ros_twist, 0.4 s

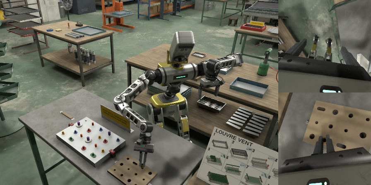R 563 -462 48, 49 -29 -82, -51 -86 0, 11. L 402 34 312, 0 0 -100, 0 -100 0, 110. Base. Camera 1430 -791 1051, -82 29 -50, 34 94 0

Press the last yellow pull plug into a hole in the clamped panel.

right_twist: {linear: {x: -0.114, y: -0.053, z: 0.122}, angular: {x: -0.01, y: -0.01, z: -0.29}}
right_gripper: {position: 0.000}
left_twist: {linear: {x: 0.000, y: 0.000, z: 0.000}, angular: {x: 0.00, y: 0.00, z: 0.00}}
left_gripper: {position: 0.110}
cmd_vel: {linear: {x: 0.000, y: 0.000}, angular: {z: 0.000}}
